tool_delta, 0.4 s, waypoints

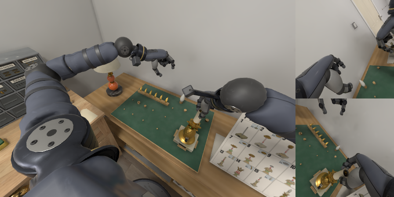R 219 346 264, 4 100 0, 28 -1 96, 22, tips 15 28 125, 23 64 126, 6 67 126, -10 43 56, -22 42 51. L 91 267 459, 47 87 12, -84 49 -22, 34, tips 15 -13 124, 15 -82 126, 7 -43 74, -10 -40 66, -21 -39 59. Base. Camera 614, 0 71 71, 100 0 0

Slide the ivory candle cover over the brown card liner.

R498500480499500500518t500491500i500512500m500508500r500498504l500499502 L469506582463488477485t500493500i500513500m500500500r500500500l500500500 B500500500
